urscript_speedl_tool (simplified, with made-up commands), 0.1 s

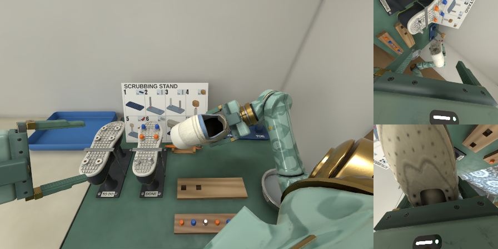R 74 372 381, -84 54 5, 32 57 -76, 90. L -228 266 205, 68 43 60, 6 -84 54, 110. Base. Head -38 42. Camera 1425, 0 67 74, 100 0 0

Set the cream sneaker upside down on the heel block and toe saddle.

right: speedl(in_tool([-0.203, -0.054, 0.126, 0.18, -0.51, -0.41]), a=5)
right: rq_move(67)
left: speedl(in_tool([-0.060, 0.024, -0.003, -0.31, -0.32, -0.17]), a=5)
left: rq_move(0)
set_base([0.000, 0.000, 0.00])
set_head([0.00, 0.00])
